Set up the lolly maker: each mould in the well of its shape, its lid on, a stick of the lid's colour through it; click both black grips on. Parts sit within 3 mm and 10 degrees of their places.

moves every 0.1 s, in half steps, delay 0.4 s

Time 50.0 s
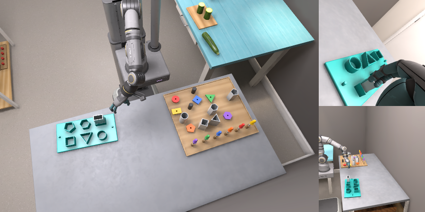C566 R462752359498600501417499444066t513500604i520578606m505579605e472673446

R629510527502454499500
R627512528502456499500
R627512528502456499500
R627512528500456497500
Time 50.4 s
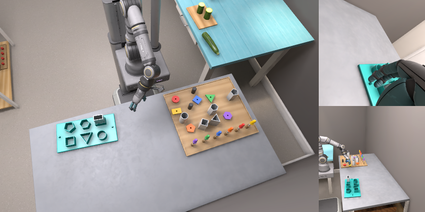C566 R484753364499600500435499424066t513500604i520578606m505579605e471674451

R629512527500456497500
R629510527500456497500
R626510527502454499500
R626510527502454499500
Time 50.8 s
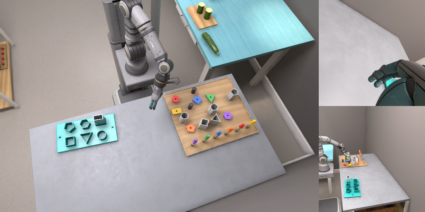C566 R507755370498600500458500409066t513500604i520578606m505579605e472674449

R626512527502454499500
R627512528500456497500
R627510528500456497500
R626510527500456497500
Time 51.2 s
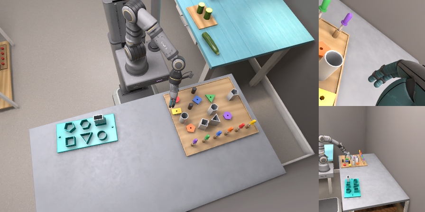C566 R533757376499600500488500401066t513500604i520578606m505579605e478673441

R626510527499456498500
R626510527499454498500
R626510527500454497500
R626510527500456497500
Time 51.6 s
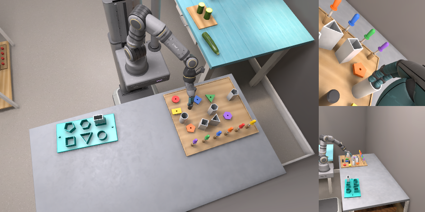C566 R553759380499600500512501401066t513500604i520578606m505579605e484675434

R626512527502456499500
R626512527499456498500
R625510525500458497500
R625510525500462497500
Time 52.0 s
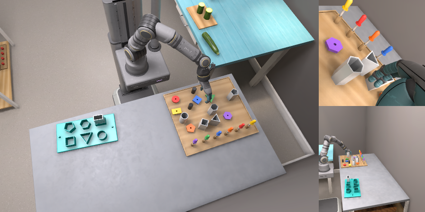C566 R578761386499600500542501409066t513500604i520578606m505579605e497681423

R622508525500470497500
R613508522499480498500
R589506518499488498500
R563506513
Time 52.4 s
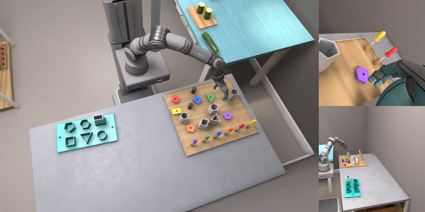C566 R598763391499600500561501421066t513500604i520578606m505579605e507688418

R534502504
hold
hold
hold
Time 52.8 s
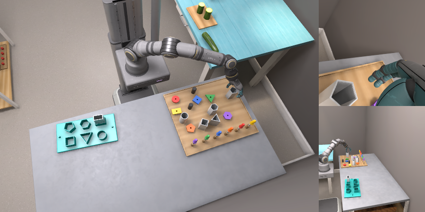C566 R618765396499600500572501431066t513500604i520578606m505579605e521701416

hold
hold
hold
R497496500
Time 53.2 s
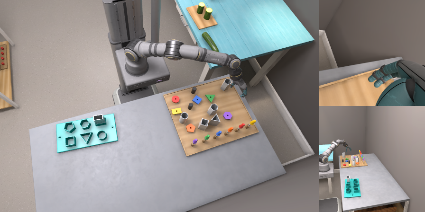C566 R623765396500600500573500431066t513500604i520578606m505579605e524706417

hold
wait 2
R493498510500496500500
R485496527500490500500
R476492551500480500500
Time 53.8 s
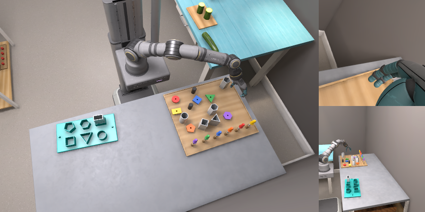C566 R623765396500600500573500431066t513500604i520578606m505579605e524705417

R468488570500470500500e462454496
R462488582500464500500e458452497
R461492580501462502500e460458500
R468502567503470500500e472470503
R478510547503480500500
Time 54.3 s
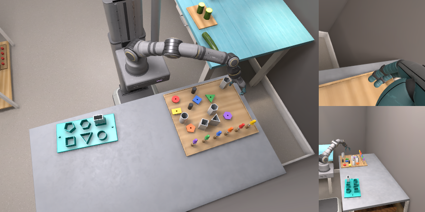C566 R621765401500600500576500435066t513500604i520578606m505579605e522702418

R488510524
hold
R497502500
hold
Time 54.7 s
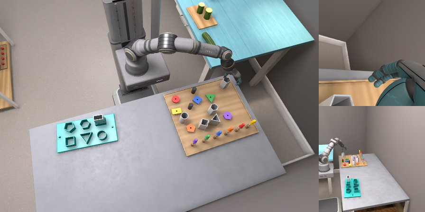C566 R614764416500600500589500454066t513500604i520578606m505579605e514693418

hold
hold
hold
R500512500t499506500i500496500m500495500
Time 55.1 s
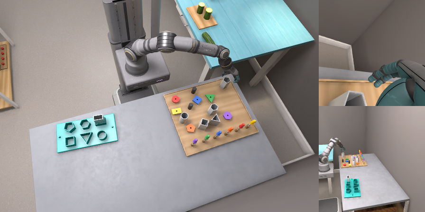C566 R613765418500600501590500457066t513500604i520578606m505579605e514693418

R500526500499500498500t499512500i500491500m500489500
R500538500t500512500i500490500m500488500
R500538500t500511500i500490500m500488500
R497532500t500511500i500489500m500488500
R499524498t500510500i500488500m500489500
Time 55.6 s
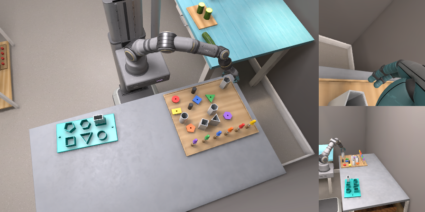C566 R613766418500600501590500457061t513503605i520576606m505576605e514693418

R497514500t500501499i500498499m500499499
Rt501509498i499496498m500497498
Rt502518496i499493498m500494497
Rt502520496i499492499m500492498
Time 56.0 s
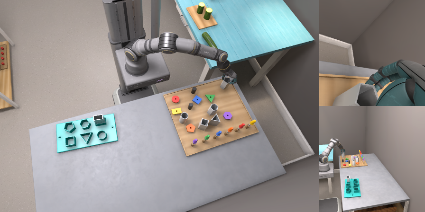C566 R614772418501600500590499457036t513514605i520564606m505562606e516695418

Rt502521495i499490498m500490497
R499500498i498489498
R499486498
R495466496
R481434492500502500500
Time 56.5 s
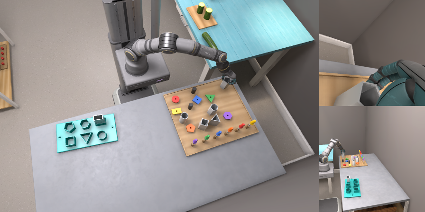C566 R613773418501600500590499457034t513515604i521563605m505562605e517695418

R461412485
R432408477500506500500
R408418469500508500500
R389434464501510502500
R378448460501512502500
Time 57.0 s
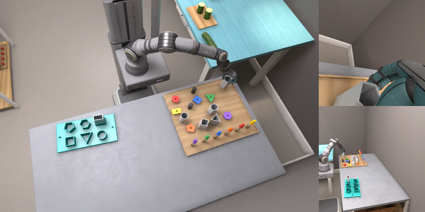C566 R613769417500600500590500457034t513515604i520563605m505562605e514693418

R372460457501514502500
R369470457500516503500
R369480457500516503500
R369486454500516503500
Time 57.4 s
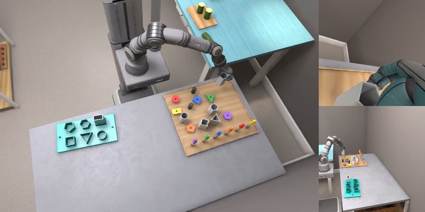C566 R599754413501600500588499453034t513515604i520563605m505562605e499682421

R369486454500516500500
R369484454500516500500
R368486455500516500500
R368490455500516500500
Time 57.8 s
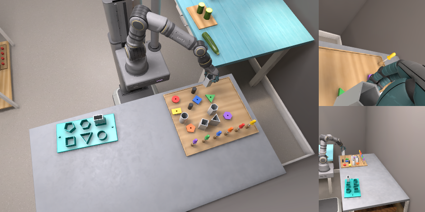C566 R573748404500600500583500444034t513515604i520563605m505562605e479673444

R368494455500516500500
R368496455501516502500
R368498455501516502500
R366498454501516502500
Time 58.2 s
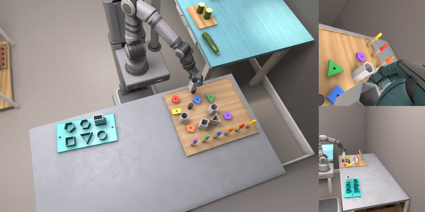C566 R551746397500600499577500437034t513515604i520563605m505562605e469675459

R368500455501516502500
R368500455501516502500
R368500455501516502500
R366500454501516502500e505508514
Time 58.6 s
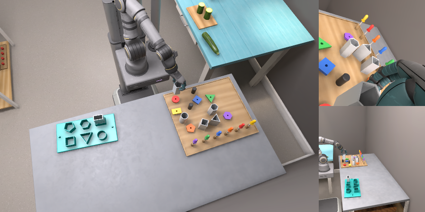C566 R528745389500600500571500429034t513515604i520563605m505562605e461679467

R366500454498516501500e514500505
R366500454500516503500e517492492
R366500454500516503500e517486479
R366500454501516502500e512482466
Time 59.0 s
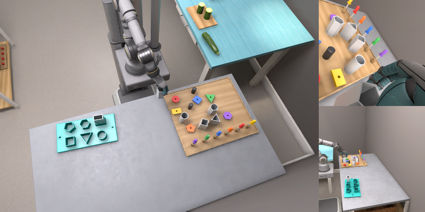C566 R508745382501600500565500424034t513515604i520563605m505562605e459681470

R365500452500516503500e507480457
R366500454500516503500
R366502454500516503500
R365502455501516502500
